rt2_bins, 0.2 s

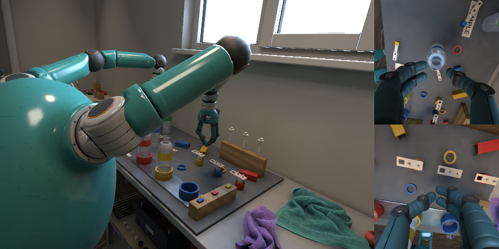R 516 -202 162, 8 -2 -100, 0 -100 2, 0, tips 0 -10 145, 12 7 146, -12 6 147. L 590 153 222, -3 1 -100, 99 -12 -3, 33, tips 0 25 145, 12 -25 146, -12 -25 147. Base. Camera -256 -602 510, 80 52 -31, 57 -82 8

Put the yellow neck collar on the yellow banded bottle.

0 133 125 123 128 128 128 207 128 115 128 128 143 128 128 143 128 128 128 128 128 128 128 187 128 128 128 128 128 128 128 128 128 128 128 128
